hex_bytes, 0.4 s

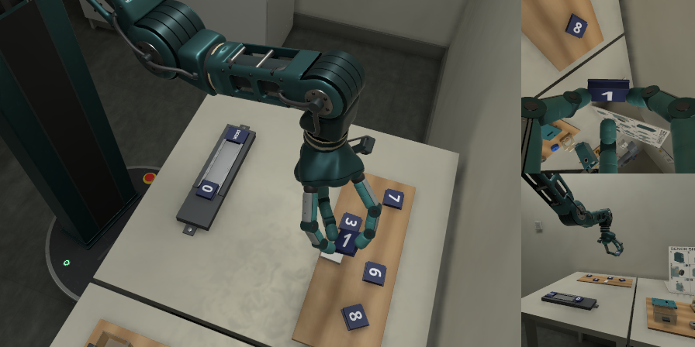R 115 625 331, 18 76 -63, 18 -65 -74, 38, tips 0 -30 153, 26 15 153, -19 11 151. Camera 1606, 0 81 59, 100 0 0

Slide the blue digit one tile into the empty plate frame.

5C363589F96D5E4A9FD85800800800800800800800800800
